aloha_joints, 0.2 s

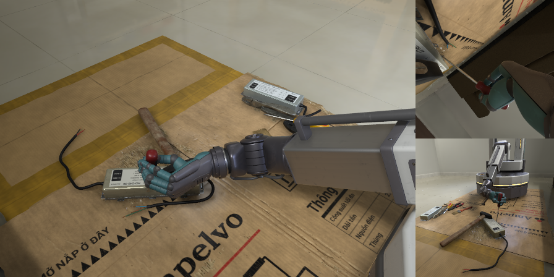R joints -3 57 147 109 -58 126, 732 195 153, 93 35 13, -30 91 -27, 3, tips 12 37 121, 21 57 122, 3 53 121, -11 54 118, -27 58 108. Torso joints 10. Camera 325 434 655, 51 -53 -68, -72 -69 0
[-0.050, 1.001, 0.147, 1.897, -1.004, 2.195, 0.04, 0.012, 0.037, 0.121, 0.021, 0.057, 0.122, 0.003, 0.053, 0.121, -0.011, 0.054, 0.118, -0.027, 0.058, 0.108, 0.010]

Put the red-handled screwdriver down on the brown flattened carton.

[-0.060, 0.996, 0.142, 1.913, -0.980, 2.194, 0.00, 0.021, 0.073, 0.100, 0.020, 0.031, 0.110, 0.005, 0.046, 0.117, -0.011, 0.051, 0.117, -0.027, 0.056, 0.107, 0.010]
